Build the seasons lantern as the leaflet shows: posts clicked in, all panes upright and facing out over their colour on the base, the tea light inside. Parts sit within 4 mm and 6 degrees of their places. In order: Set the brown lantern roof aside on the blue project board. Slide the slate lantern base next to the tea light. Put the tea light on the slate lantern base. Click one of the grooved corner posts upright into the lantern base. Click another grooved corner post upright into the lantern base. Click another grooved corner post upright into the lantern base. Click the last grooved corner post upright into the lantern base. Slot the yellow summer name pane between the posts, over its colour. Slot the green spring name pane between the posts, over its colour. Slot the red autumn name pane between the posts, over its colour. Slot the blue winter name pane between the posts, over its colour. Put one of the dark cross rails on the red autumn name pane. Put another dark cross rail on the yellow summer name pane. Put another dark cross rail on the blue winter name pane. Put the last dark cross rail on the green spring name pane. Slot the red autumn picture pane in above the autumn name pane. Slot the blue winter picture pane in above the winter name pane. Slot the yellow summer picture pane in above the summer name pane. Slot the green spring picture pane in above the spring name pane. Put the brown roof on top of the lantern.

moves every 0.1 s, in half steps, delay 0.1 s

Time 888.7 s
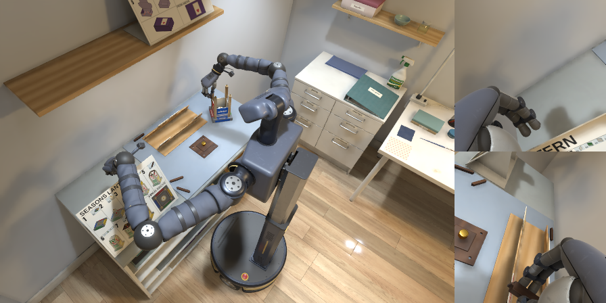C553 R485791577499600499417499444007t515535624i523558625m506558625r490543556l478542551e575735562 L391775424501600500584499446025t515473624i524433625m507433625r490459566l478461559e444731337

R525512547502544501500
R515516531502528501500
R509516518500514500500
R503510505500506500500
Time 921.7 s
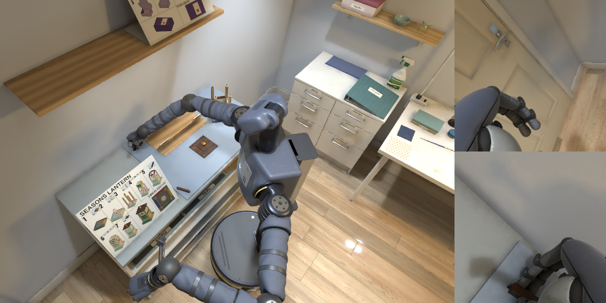C553 R374848518500600500414500551008t515534624i524557625m506557625r490540565l479539558e462757521 L439775307500600500598500521025t515473624i524433625m507433625r490459566l478461559e538732283

Rt501513496i498492498m499493497r500500497
Rr500500497l501501498
Rr500500497l501501498
hold
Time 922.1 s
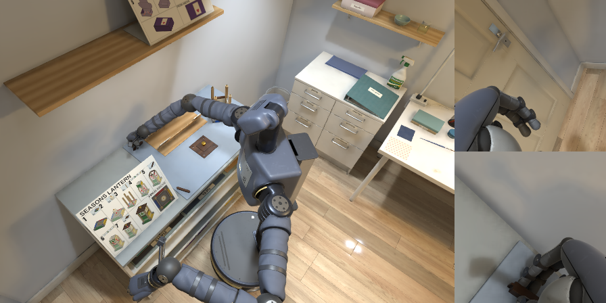C553 R374848518500600500414500551007t516535624i523557626m506557625r490540561l479540556e462757521 L439775307500600500598500521025t515473624i524433625m507433625r490459566l478461559e538732283

R500498500i499493497r500501497l500500498
R500490500
R500476500r500501498l500500498
R500452500e507468520
R500426500r499501498l500501498e511454527
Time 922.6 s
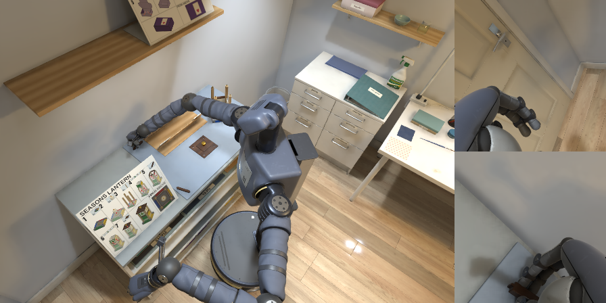C553 R374847518500600500414500551007t515535624i523557625m506557625r490541558l479540553e463756522 L438775307500600500598500521025t515473624i524433625m507433625r490459566l478461559e538732283

R501406502e514446532
R502394499
R502388499r500502499l500501500
R500386500
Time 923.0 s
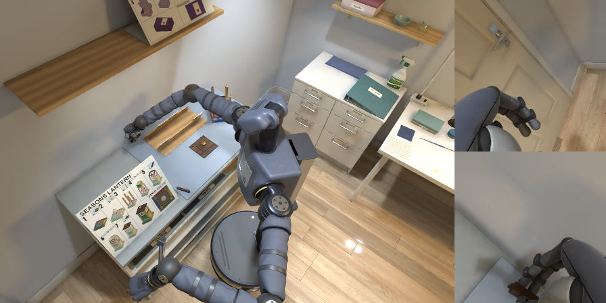C553 R374827518500600500414500551007t515535624i523557625m506557625r490542556l478541551e466746528 L439775307500600500598499521025t515473624i524433625m507433625r490459566l478461559e538732283

R500386500
R500388500
R500388500e513458510
R500388500
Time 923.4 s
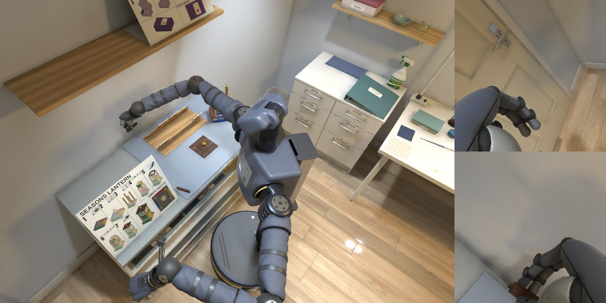C553 R374806518500600500414500551007t515535624i523557625m506557625r490543556l478542551e470738534 L439775307500600500598499521025t515473624i524433625m507433625r490459566l478461559e538732283

R500396500
R500408500
R500432500
R500458500
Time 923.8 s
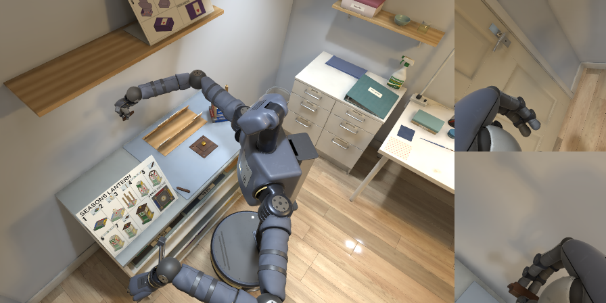C553 R374781518500600500414500551007t515535624i523557625m506557625r490543556l478542551e472730535 L439775307500600500598500521025t515473624i524433625m507433625r490459566l478461559e538732283

R500482500
hold
hold
hold
R500500500
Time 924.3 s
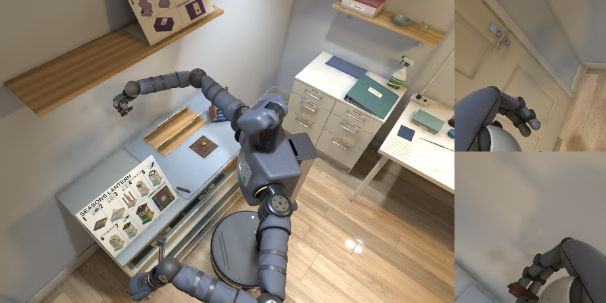C553 R374775519500600500414500551007t515535624i523557625m506557625r490543556l478542551e472729535 L439775307500600500598500521025t515473624i524433625m507433625r490459566l478461559e538732283

B498500503
B493500512
B486500525
R503496498 L506498498 B479499539
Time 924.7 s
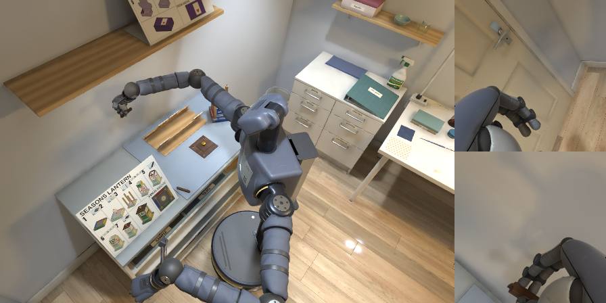C553 R374776517500600500414500550007t515535624i523557625m506557625r490543556l478542551e471729534 L440775306501600500598499522025t515473624i524433625m507433625r490459566l478461559e540732283

R505494494 L509498496 B472499551
L509498496 B466498560
L506498499 B462498567
R503498501 B459497573
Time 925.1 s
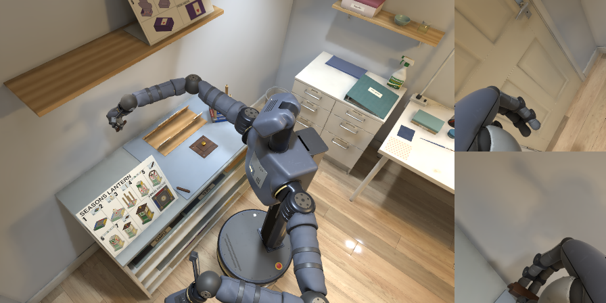C553 R373775488500600500406500535007t515535624i523557625m506557625r490543556l478542551e467729523 L475775292501600500593499538025t515473624i524433625m507433625r490459566l478461559e571732285

R501500502 B457497576
B456497577
B457497575
B459497572
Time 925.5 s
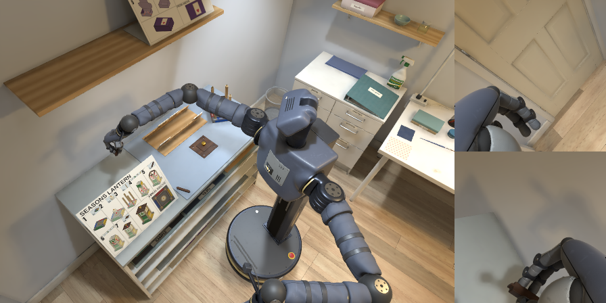C553 R381775451500600500401500513007t515535624i523557625m506557625r490543556l478542551e464729506 L524775283500600501582500558025t515473624i524433625m507433625r490459566l478461559e619732298

B462497566
B467498557
R496502502 B473498547
B479499536
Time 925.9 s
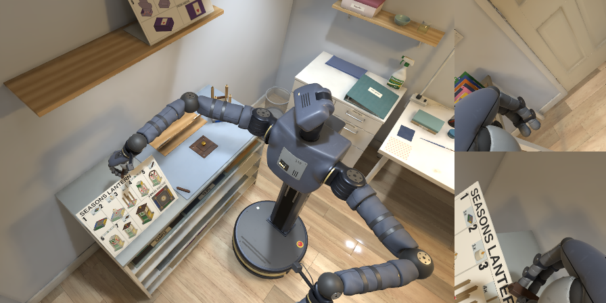C553 R394775422500600500400500494007t515535624i523557625m506557625r490543556l478542551e465729491 L567775284500600500569500572025t515473624i524433625m507433625r490459566l478461559e659732318

L494502500 B486499524
R496502502 B493499511
R496502504 L492500498 B499499500
B501499491
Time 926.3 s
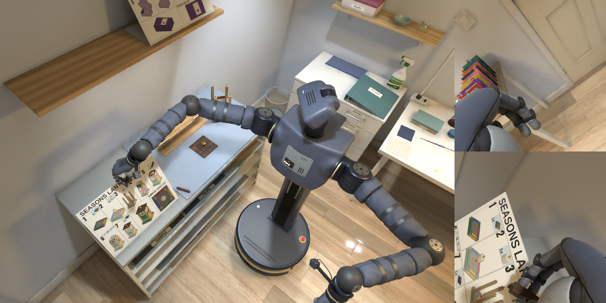C553 R399775414500600500401500488007t515535624i523557625m506557625r490543556l478542551e466729486 L580775287500600500565500576025t515473624i524433625m507433625r490459566l478461559e673732328

B500499484
Rt500513496m500494498 L500500502 B500499477
R502498504 L502498504 B500499469
B500499462
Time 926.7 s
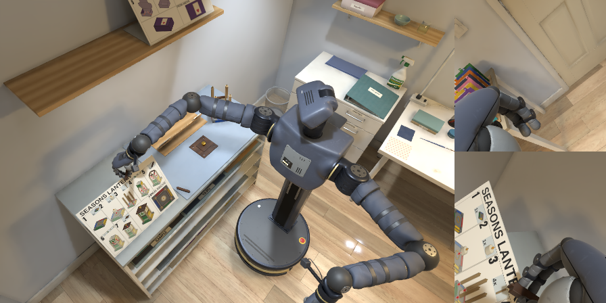C553 R397775423500600500400500492007t515535624i523557625m506557625r490543556l478542551e468729492 L571775287500600501568499573025t515473624i524433625m507433625r490459566l478461559e667732325

R498502504 B500499455
L496500500 B500499449
B500499443
B500499438
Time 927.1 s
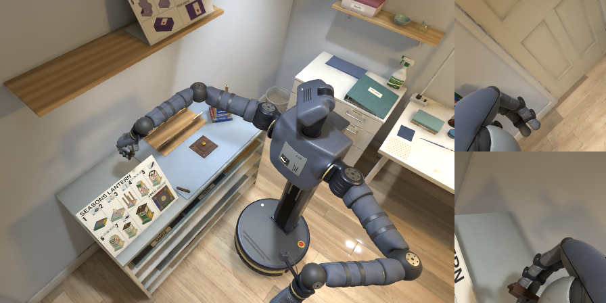C553 R395775454500600500400500508007t515535624i523557625m506557626r490543556l478542551e474729509 L547775294500600501578499562025t515473624i524433625m507433625r490459566l478461559e650732317

R500498502 B499499432
L501500502 B499499428
R501500502 L499500503 B500499424
B500499421
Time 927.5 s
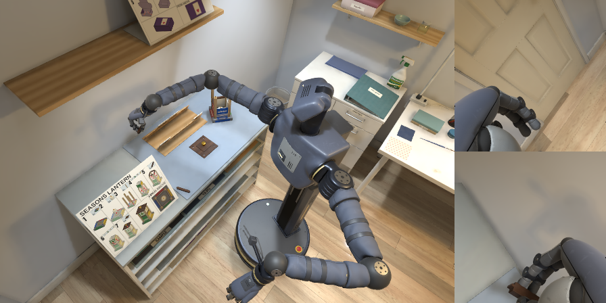C553 R401775496500600500404500528007t515535624i523557625m506557626r490543556l478542551e489729533 L516775308500600500589500545025t515473624i524433625m507433625r490459566l478461559e623732310

B499499419
B499499417
L503498501 B499499415
R504498502 B499499414
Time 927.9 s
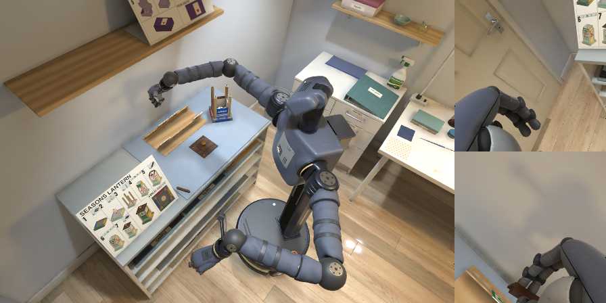C553 R418775543500600500413500550007t515535624i523557625m506557626r490543556l478542551e512729558 L484775333501600500598499522025t515473624i524433625m507433625r490459566l478461559e588732309

B499499414
B500499414
B499499416
Rt502513496m499493497 B499499419
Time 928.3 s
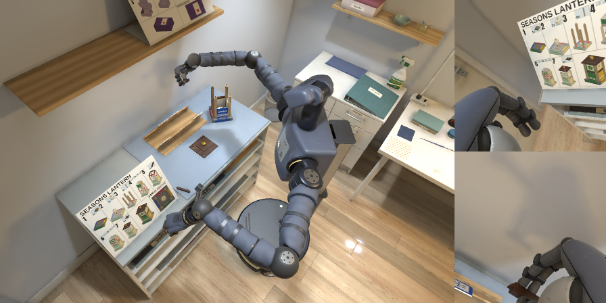C553 R448775587500600500429500570007t515535624i523557625m506557626r490543556l478542551e542729577 L458775367501600500600499496025t515473624i524433625m507433625r490459566l478461559e553732317

B499499422
R501498498 B499499424
B499499428
B499499432
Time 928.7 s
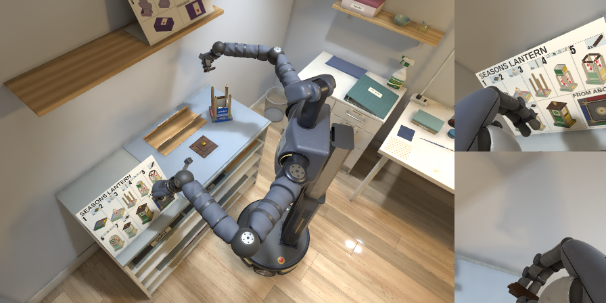C553 R483775619500600500447500585007t515535624i523557625m506557626r490543556l478542551e573729587 L443775401501600500596499474025t515473624i524433625m507433625r490459566l478461559e523732332

L501500498 B499499438
B499499444
R499498497 B499499450
B499499456
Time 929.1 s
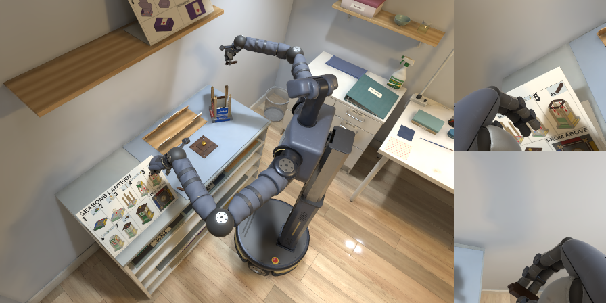C553 R515775637500600500463500593007t515535624i523557625m506557626r490543556l478542551e600729590 L437775431501600500590499457025t515473624i524433625m507433625r490459566l478461559e502732349

B499498462
R498500498 L500500498 B499498469
L501500496 B499498477
B499498484
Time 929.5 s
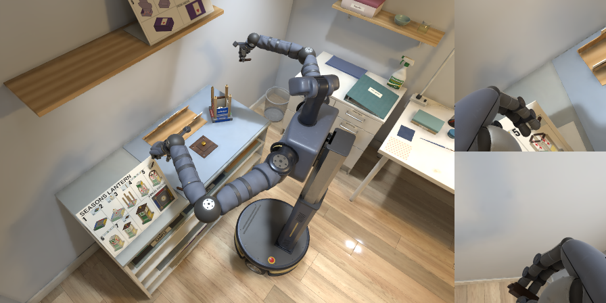C553 R535776645500600500473500596007t515535624i523557625m506557626r490543556l478542551e616729589 L436775448500600500585499447025t515473624i524433625m507433625r490459566l478461559e491732361

R496498497 L499500496 B499498491
hold
hold
hold
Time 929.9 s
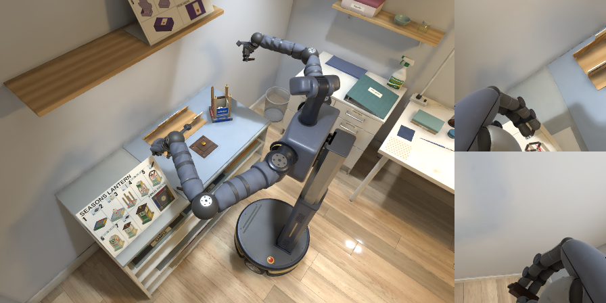C553 R539775646500600500475500597007t515535624i523557625m506557626r490543556l478542551e620729589 L436775451500600500584500445025t515473624i524433625m507433625r490459566l478461559e489732364

hold
hold
R494502487 B500500500
R482504471
R467510449
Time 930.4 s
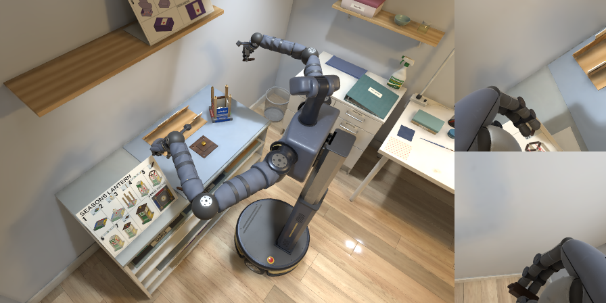C553 R539776645500600500476500597007t515535624i523557625m506557626r490543556l478542551e620729589 L436775451500600500584500445025t515473624i524433625m507433625r490459566l478461559e489732364

R454514427
R444516411
R439518403e460494498
R435518400502500500500e450494497
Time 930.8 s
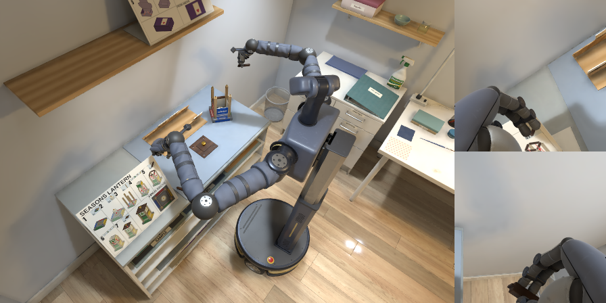C553 R530778631500600500475500597007t515535624i523557625m506557626r490543556l478542551e616730589 L436775451500600500584500446025t515473624i524433625m507433625r490459566l478461559e489732364

R435518400e446494494
R438522398
R437524400
R437526400
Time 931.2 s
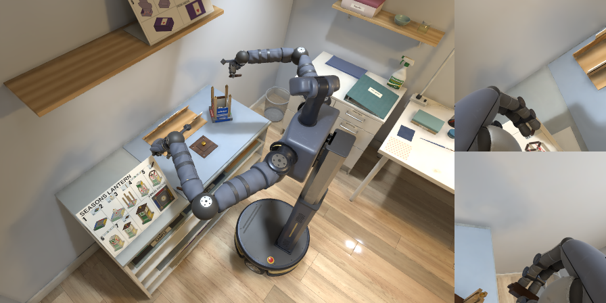C553 R516783610500600501475499597007t515535624i523557625m506557626r490543556l478542551e604729588 L436775451500600500584499446025t515473624i524433625m507433625r490459566l478461559e489732364

R439528405e426506481
R447532416e428502478
R457534431500500500500e442510480
R472530456e463516487
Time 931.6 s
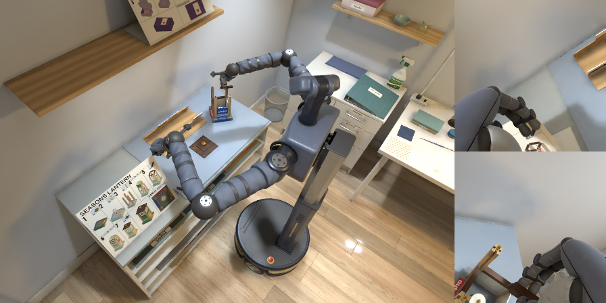C553 R503789590500600501475499597007t515535624i523557625m506557626r490543556l478542551e588730584 L436775451500600500584500445025t515473624i524433625m507433625r490459566l478461559e489731364

R485522476e477508491
R497512492e492504497
hold
hold
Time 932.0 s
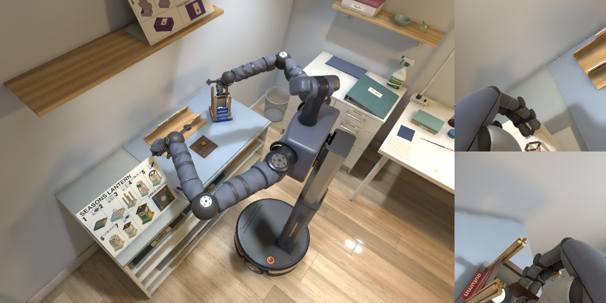C553 R499794583500600501475499597007t515535624i523557625m506557626r490543556l478542551e582732582 L436775451501600500584499446025t515473624i524433625m507433625r490459566l478461559e489732364

R500500500
hold
hold
R500506498504500501500
R498514498506500501500
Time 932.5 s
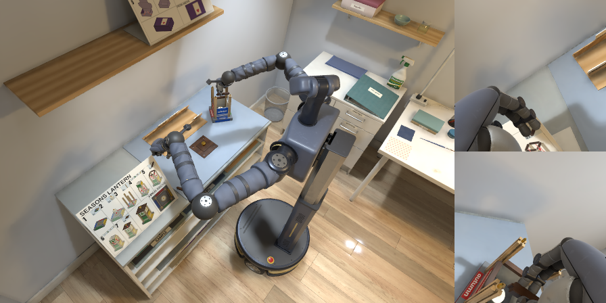C553 R499794583500600502475498597007t515535624i523557625m506557626r490543556l478542551e583732582 L436775451500600500584500445025t515473624i524433625m507433625r490459566l478461559e489732364

R498518498
R498518500504500501500
R500518502m500493496
R501514504
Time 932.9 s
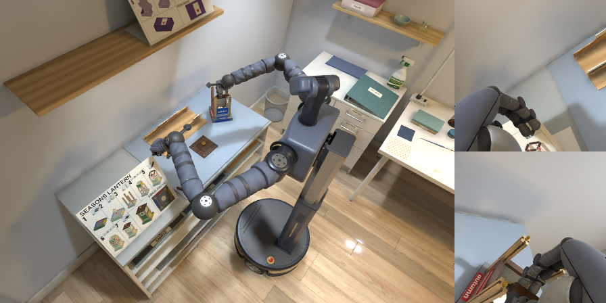C553 R499797583499600505476495597007t515535624i523557625m506557626r490543556l478542551e581734581 L436775451500600500584500445025t515473624i524433625m507433625r490459566l478461559e489732364

R501512504
R500512500
R500510500
hold
